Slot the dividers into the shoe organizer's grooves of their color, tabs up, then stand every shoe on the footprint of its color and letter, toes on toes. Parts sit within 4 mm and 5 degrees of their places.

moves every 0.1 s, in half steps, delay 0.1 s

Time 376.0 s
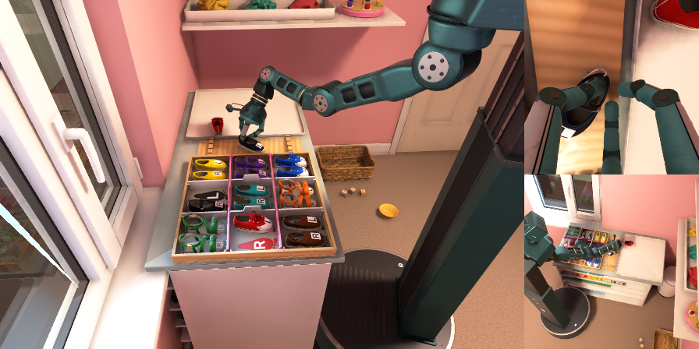C541 R480682518472594519540494592020t500480653i515509653m485509652e547621474

R500494500
R500486500t500499500
R500476500t500500499
R500464500t500502500
R502454499
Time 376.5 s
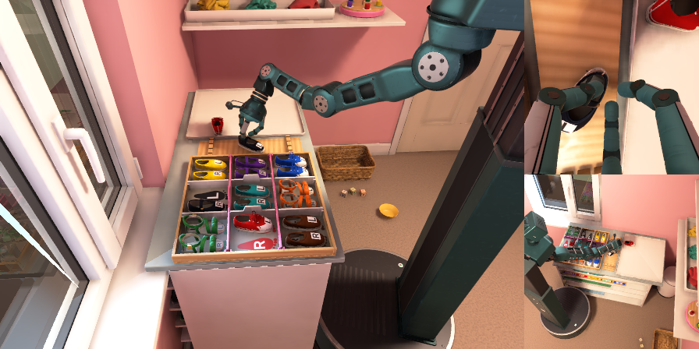C541 R480678518472594519539493592020t500480652i515509653m485509652e547621474

R502460499t500502500
R500480500
hold
hold
hold
R494494502503494503500t500502499i497499499m502499499
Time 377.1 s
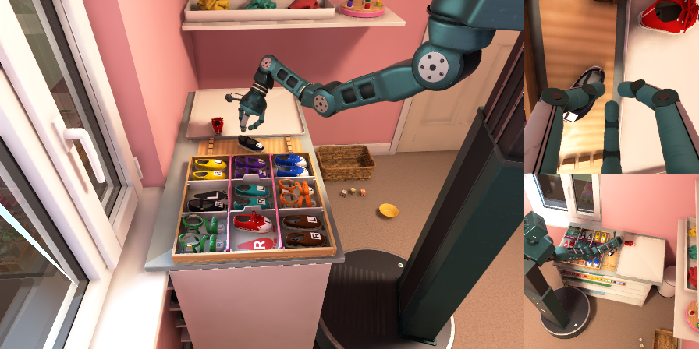C541 R480672518472594519540493592018t500482652i515509653m485509652e547621474

R488486508508484506500t500509496i489494494m511494494
R477480517516470513500t500502499i497498499m503499499
R465478524526456518500t500507497i491495495m509495495
R457476529537444519500t500497502i505503503m496502503
R451474532548436517500t500501500i498499499m502499499
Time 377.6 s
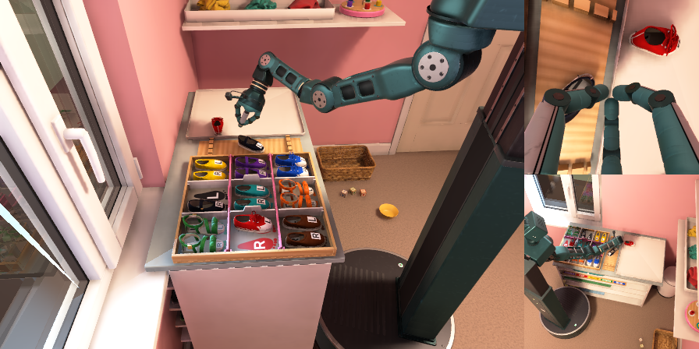C541 R476668522460589522522486597005t500488650i508505649m491505649e546617476

R449474530556436513500t500496503i506503504m495503504
R452476527561436506500i504502502
R456476522564438498500m496502502
R460474515566440488500
R470474508563444475500
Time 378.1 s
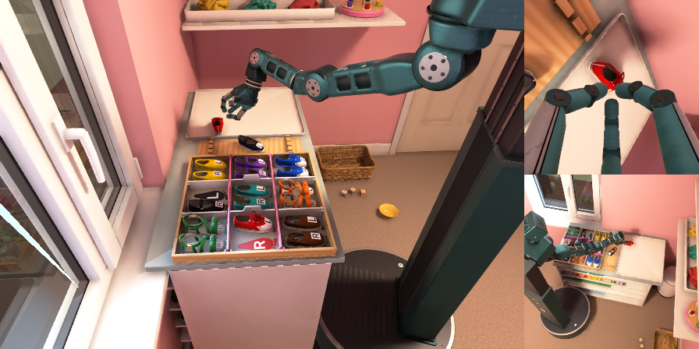C541 R463662529437571532472441576012t500485653i513507652m488507652e540609477

R479472500558446464500
R491472489553446455500
R503474479548444449500
R514474473537444445500
R521476469526444438500
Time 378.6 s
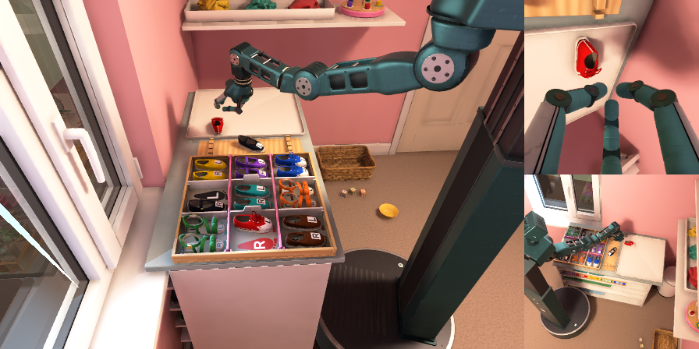C541 R459655528443574536426435516014t500485653i513508652m487508652e531605470

R529480463518442435500
R535480457511438438500
R542484457502438443500
R542488457494438447500
R537492463491446455500
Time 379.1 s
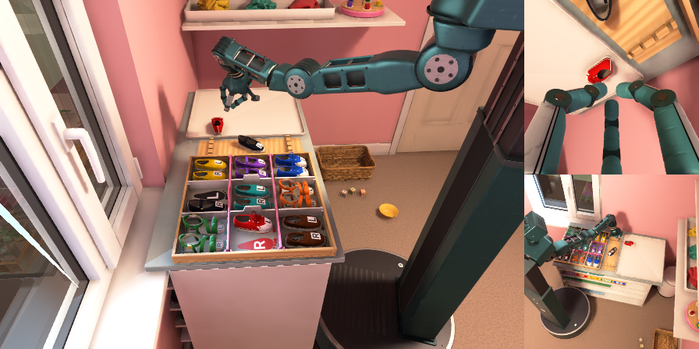C541 R467650518471593524410481461014t500485653i513508652m487508652e524600464

R529496470490456467500
R522500479490470479500
R512502487492482488500
R506502495496492493500
hold
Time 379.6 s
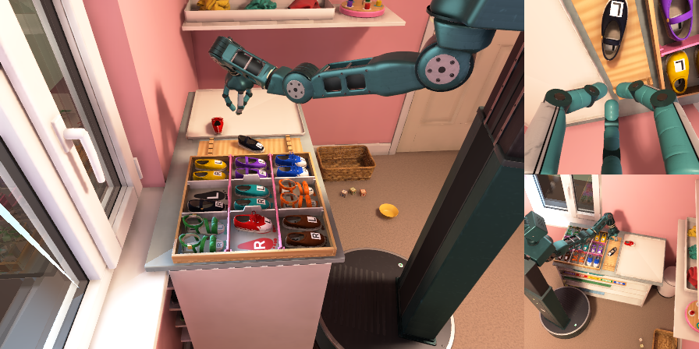C541 R475649511490599510426499433014t500485653i513508652m487508652e524602461

hold
R500502500
R500510500e500510500
R500524500e500524500
R500540500e500540500
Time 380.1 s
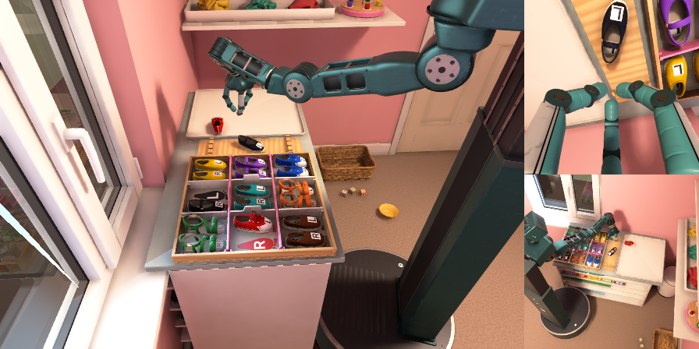C541 R475650511492599509427500432014t500485653i513508652m487508652e523602461

R500552500e500548500
R500556500e502550499
R500552500e500546500
R500544500e500544500
R500542500e500544500
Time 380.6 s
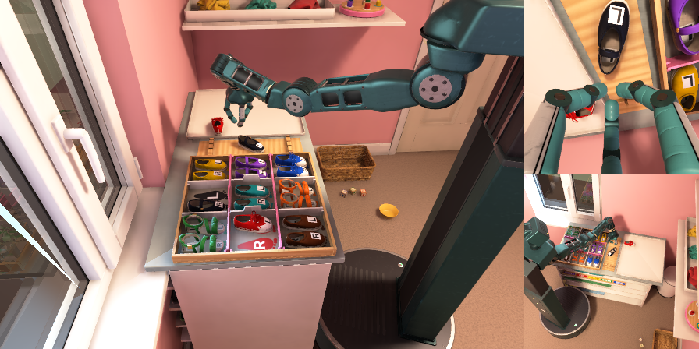C541 R475663511492599509427500432014t500485653i513508652m487508652e524614461

R500542500e500544500
R500538500e500542500
R500524500e498534501
hold
hold
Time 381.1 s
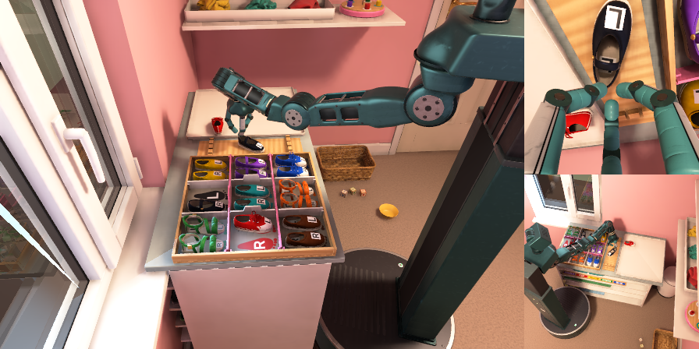C541 R475673511492599509427500432014t500485653i513508652m487508652e523625461

hold
hold
hold
R500504497500494500500
R502508496500488500500
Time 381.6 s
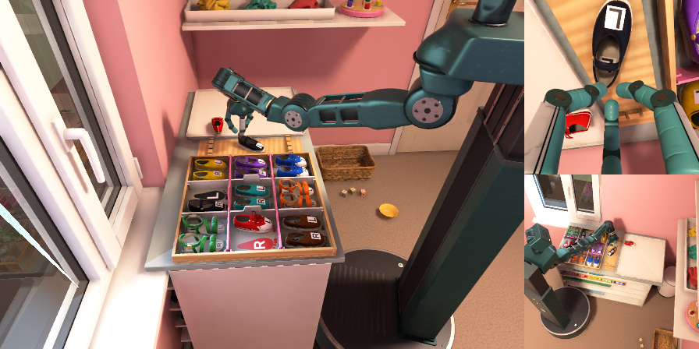C541 R475672511492599509427500432014t500485653i513508652m487508652e523625461

R503510495500484500500
R503508495500486500500
R502512496500492500500
R500518497
R500526500
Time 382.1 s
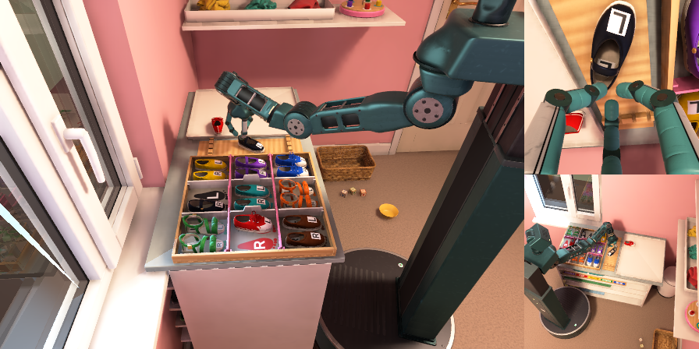C541 R475675510491599508434500425014t500485653i513508652m487508652e525630460

R500528500
R500524500
R500520500t500504499i498499500m502499500
R500512500t500506499i496498500m504498500
R500506500t500505500
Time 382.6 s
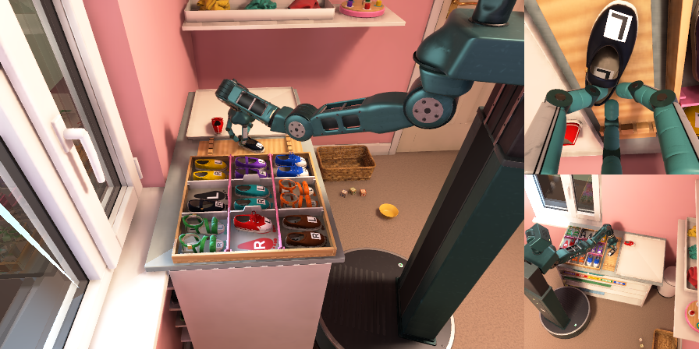C541 R475681510491599508434500425011t500487652i513507652m488507652e526632459

Rt500504500i496498500m504498500
R500502500t500504498i494496497m506496497
Rt500515491i480488486m520488486
Rt500525482i469482473m531482473
R500496500t500528480i468481470m532481470
R500488500i470483473m530482472
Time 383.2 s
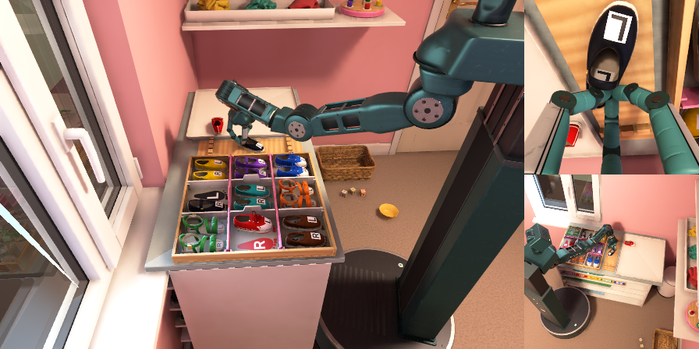C541 R475682510491599508434500425001t500491652i507504651m493504651e526632459

R500474500
R500460500t500527481
R500448500m529482473
R500444500
R502454499
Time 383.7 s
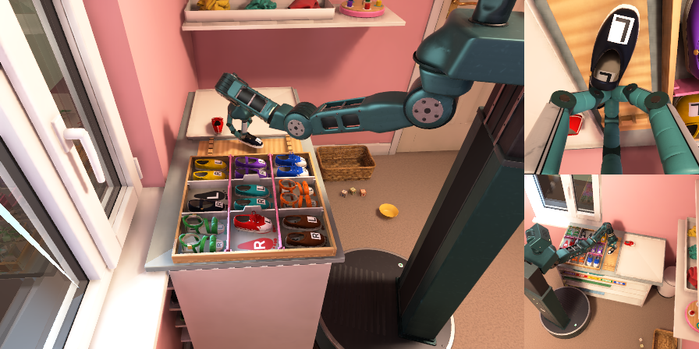C541 R475674510491599508434500425000t500491651i507504650m493504650e525630460

R500468500
R500484500
Ri472482474m529482474
Ri472482474m529482474
Ri472482474m529482474
R499500498i472482474m528482474
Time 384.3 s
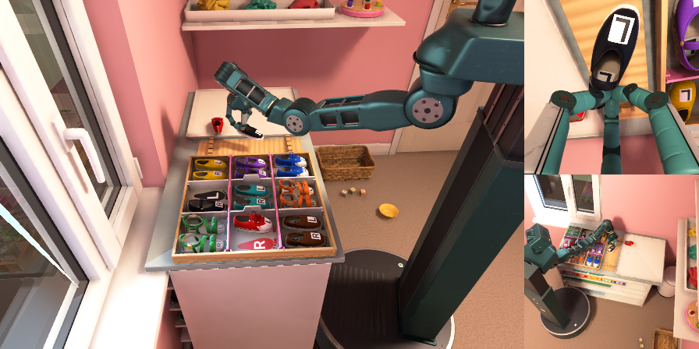C541 R475667510491599508434500425000t500491651i507504650m493504650e524628460

R492494491500498500500i472482474m528481473
R485486479500494500500t500527480i472482474m528481473
R469480458500490500500i472482474m528481473
R454478437500486500500i472482474m528481473
R440478414500482497500i472481475m528481474
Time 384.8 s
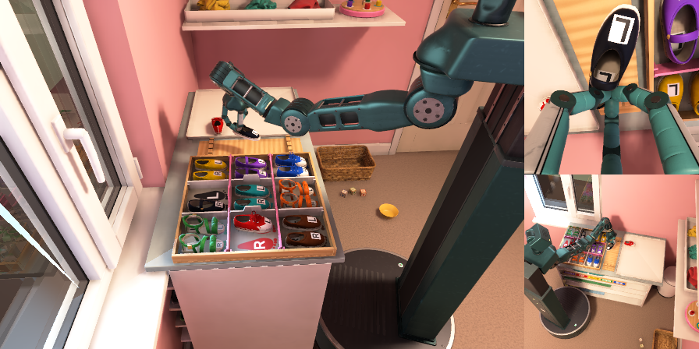C541 R471664504490599508438500421000t500491651i507504650m493504650e523627458

R436478400500480497500i472481475m528481474
R440480393502478499500i473481475m528481474
R446484394500478500500i473481475m528481474
R451486397500480500500i473481475m528481474
R457488400500482500500i473481474m527480474
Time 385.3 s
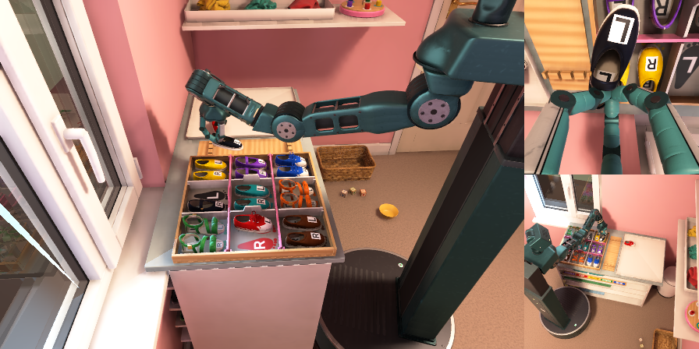C541 R456659478491599507454502411000t500491651i507504650m493504650e515622444

R462490403502482499500i473481474m527480474
R466492405502482499500i473481474m527480474
R471492404500482500500i473481474m527480474
R476496407499482498500i473481474m527480474
R481500419499486498500i473481475m527480474
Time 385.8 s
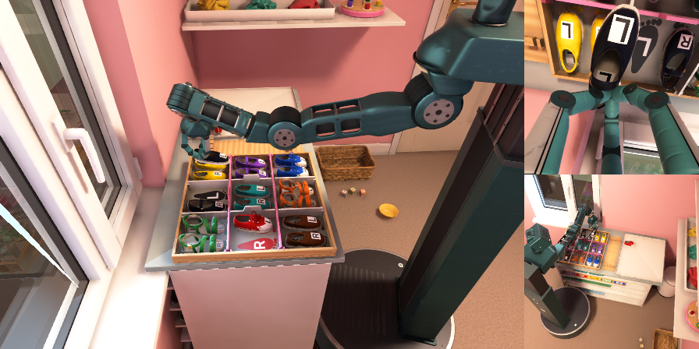C541 R447657452490599506469503405000t500491651i507504650m493504650e511617429

R484502432500488500500i474481475m527480474
R490504451500492500500i474481475m527480474
R495506470500494500500t500528480i474480475m527480474
R498504488i474480475m527480474
R500502497i474480475m527480474
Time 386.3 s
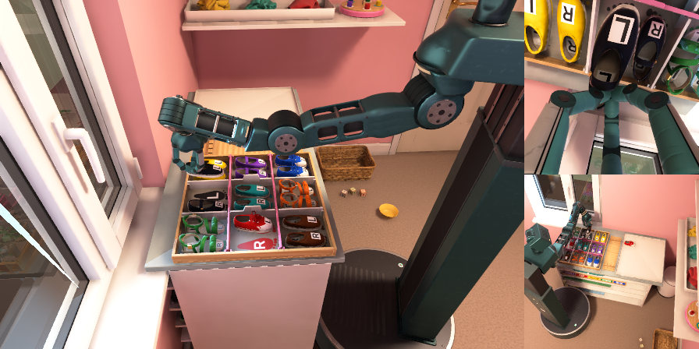C541 R444658439490599506477503403000t500491651i507504650m493504650e510615420

Ri474480475m527480474
Ri474480476m526479475
R500502500i474480476m526479475
R500510500i474480476m526479475e500508500
R500526500i474480476m526479475e500524500
R500538500i474480476m526479475e500538500
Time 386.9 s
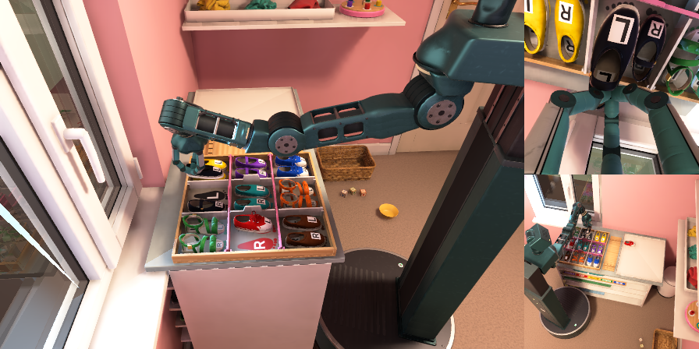C541 R444660439490599505477503403000t500491651i507504650m493504650e510616420

R500540500i475480476m526479475e499540498
R500528500i475480476m526479475e499530498
Ri475480476m526479475
Rt500528479i475480476m526479475
Ri475480476m526479475
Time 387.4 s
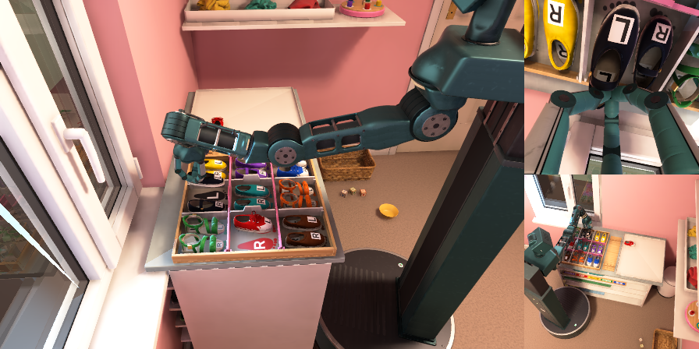C541 R444667439490599505477503403000t500491651i507504650m493504650e510624420

Ri475480476m526479475
Ri475480476m525479475
R500506500502500499500i475480476m525479475
R498524501i475480476m525479475
R498542501502500499500i475480476m525479475
R498550501500500497500i476480476m525479475
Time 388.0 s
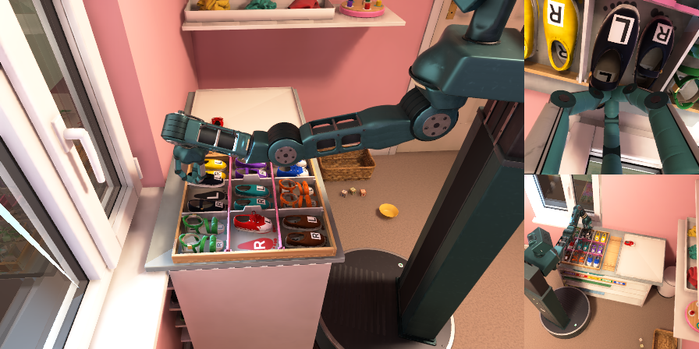C541 R444669439491599506477504403000t500491651i507504650m493504650e510624420

R498546501i476480477m525479476
R500536500i476480477m525479476
R503530500i476480477m525479476
R500520500i476480477m525479476
R500514500i476480477m525479476
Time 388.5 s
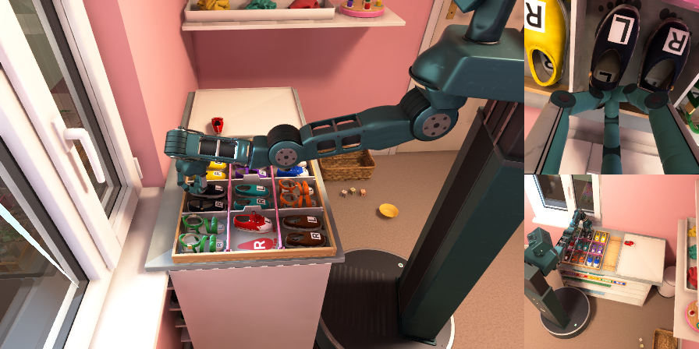C541 R444680439492599506477504403000t500491651i507504650m493504650e510625420

R500508500i476480477m525479476
R500504500t500521486i482486485m519486484
Rt500506497i494495497m506495497
Rt500499500i501500500m499500500
Rt500499500
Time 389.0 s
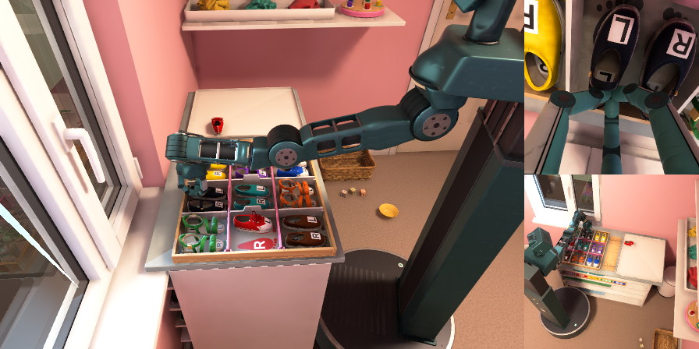C541 R444682439492599506477504403001t500490651i507504651m493504651e510625420

Rt500499499i501501499m499501499
Rt500499499i501501499m498501499
Rt500497499i503502499m497502499
Ri503502500m497502500
Rt500499500
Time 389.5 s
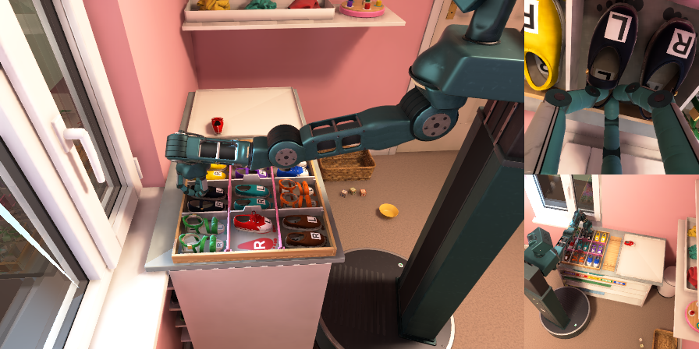C541 R444682439492599506477504403007t500486651i510506650m490506650e510625420

Rt500499501i502501501m498501501
Rt500498501i503502501m497502501
Rt500498501i503502502m497502502
R500500497
hold
hold
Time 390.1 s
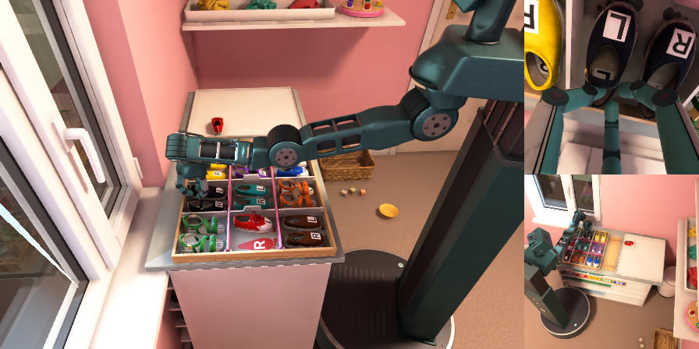C541 R444682439492599506477504403017t500483652i515508652m485508652e510625420

hold
R500496500t500499500
R500490500
R500482500
R500476500
R500466500
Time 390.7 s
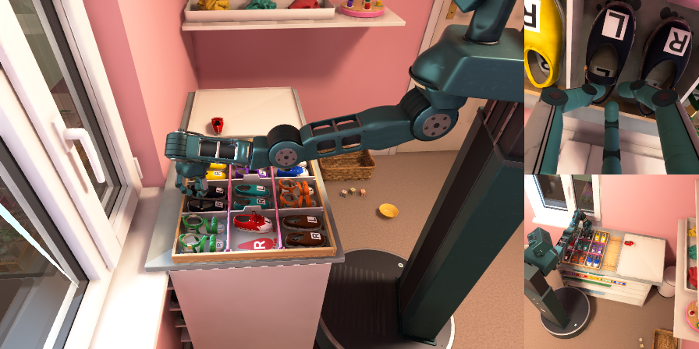C541 R444680438492599506477504403018t500482652i515509653m485509652e510625419

R500462503t500502500i498499500m502499500
R502470509501500502500t500503499i495497498m504498498
R503484519501498502500t500510495i486492492m514492492
R505490540501494504500t500501500i497499499m502499499
R506488566501492510500t500506498i492495496m508495496
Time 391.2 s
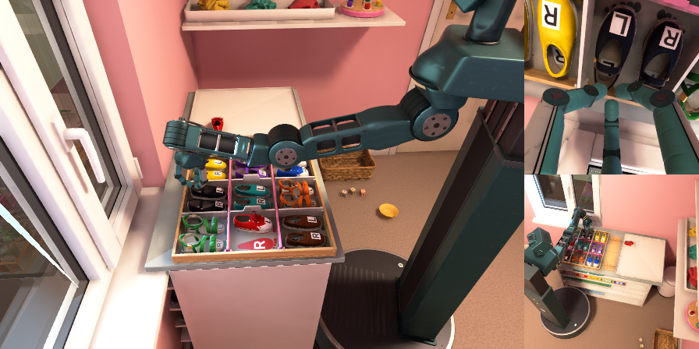C541 R444672440491599507477504403007t500487650i509505650m490506650e510626420

R512488600500488513500t500496503i506504504m494503504
R514488625500484516500
R517490638501484517500
R519494639501484520500
R516496639501484520500
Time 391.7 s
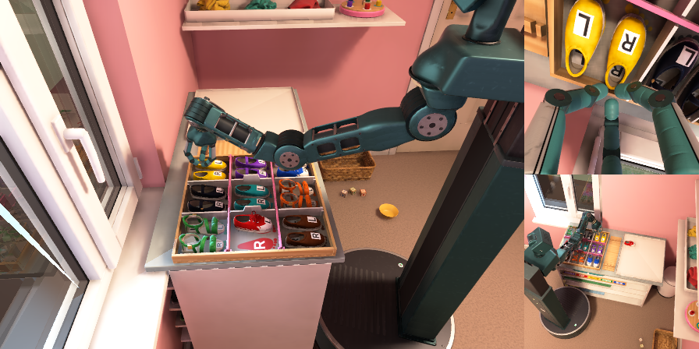C541 R446669466479598505488503401012t500485652i512507652m488507652e516639435

R516496639500482518500
R514498640500482518500
R517500640498484520500
R516502639498484520500
R515504635498484520500
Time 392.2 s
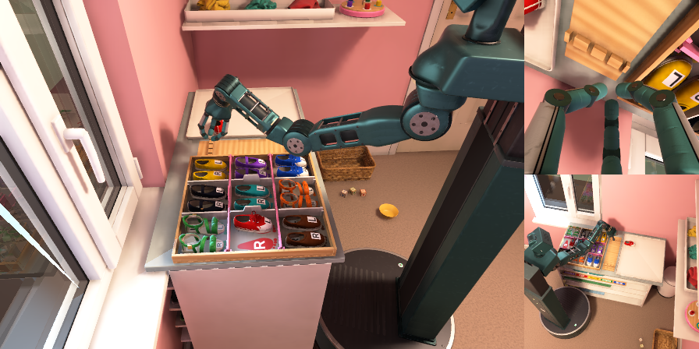C541 R450669502462593500503501400013t500485652i513507653m487507652e526642457

R512506619499486517500
R511508596498488513500
R506510563498492510500
R504510536
hold
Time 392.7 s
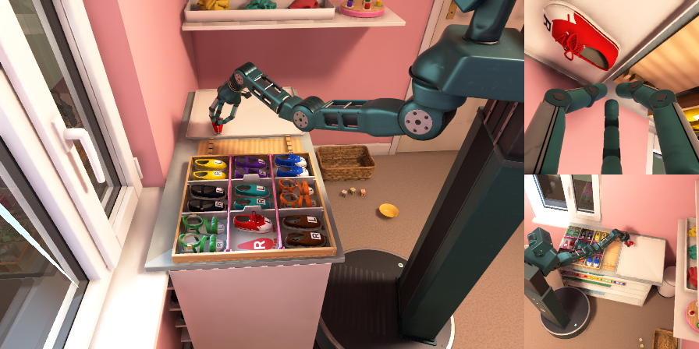C541 R453670530451587492515500401013t500485652i513507653m487507652e532633474

R500502503501500502500
R499502498
hold
hold
hold
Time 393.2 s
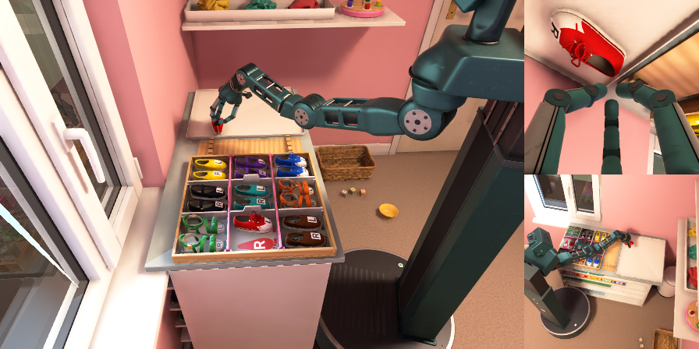C541 R453671532450586493515500401013t500485652i513507653m487507652e533632475

hold
R500514500500496500500
R501528502500492500500
R501534502
R501532502
R500526500
R500520500t500503500i497498500m502499500
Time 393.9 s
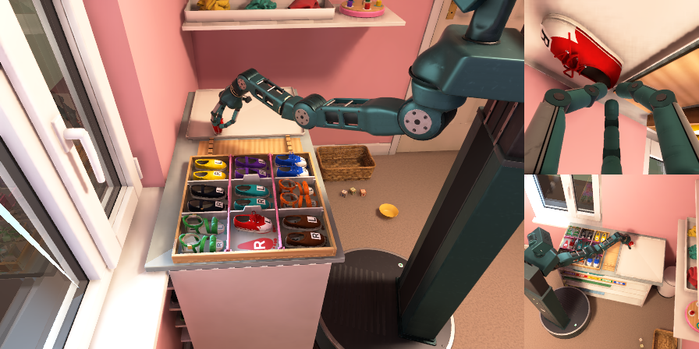C541 R453677532451586491519500402013t500485652i513507653m487507652e534633476

R500512500t500505500i495497500m504498500
Rm504497500
Rt500499500i495497500m504497500
Ri499500500m505497500
R500504500i500500499m505497500
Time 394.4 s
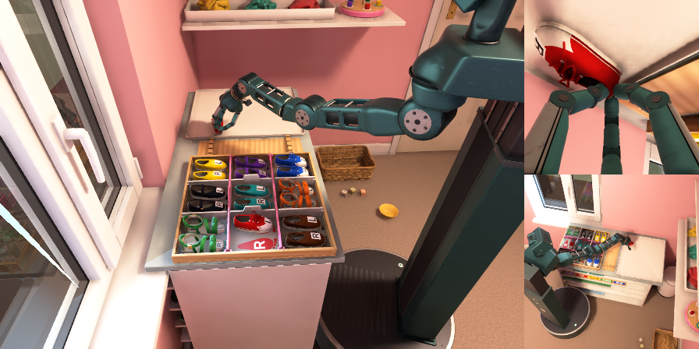C541 R453680532450586491519501402006t500488653i509505653m491505653e534633476

R500502500t500506497i491495495m506496496
R500498500t500518491i477487484m519489485
R500490500t500527483i467481472m530483472
R500472500t500525484i469482473m528484475
R500456500t500525484i470482474
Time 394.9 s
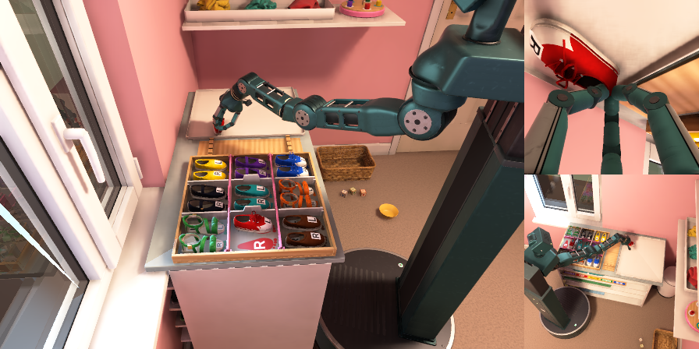C541 R453680532451586491519500402000t500489652i506504652m495503651e534633476

R500444500t500526483i471482474
R500440500500498500500t500527482i469481471m528483473
R500448500t500528481i468480469m530482471
R500464500i467481468m530482471
R500482500m531482470
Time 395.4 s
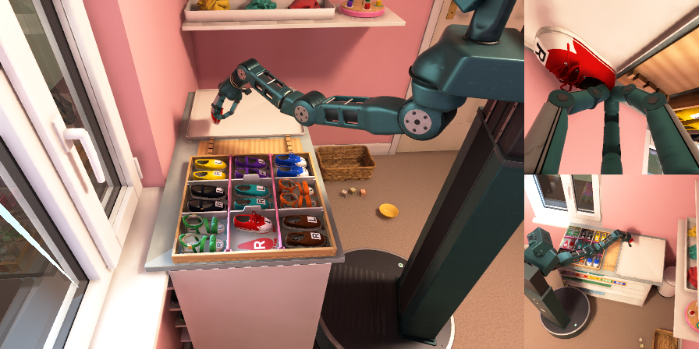C541 R453667532451586490520500402000t500489651i506503652m495503651e533630476

hold
hold
R502494496500504500500
R502488490500510500500
R504486473500522500500
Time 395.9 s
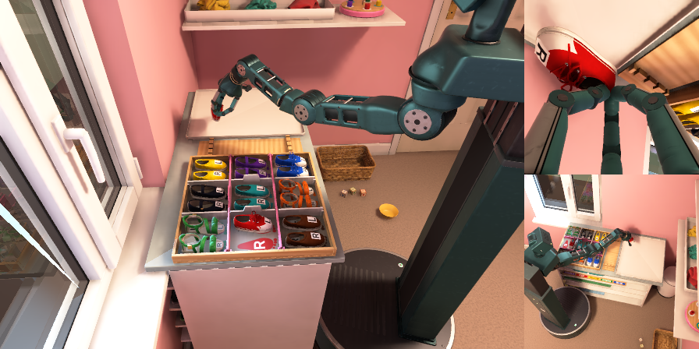C541 R453664532450586491518500402000t500489651i506503652m495503651e533629476

R504488455502536499500
R505494432502554499500
R505496414500570497500
R508502404499580498500
R508506404499580498500
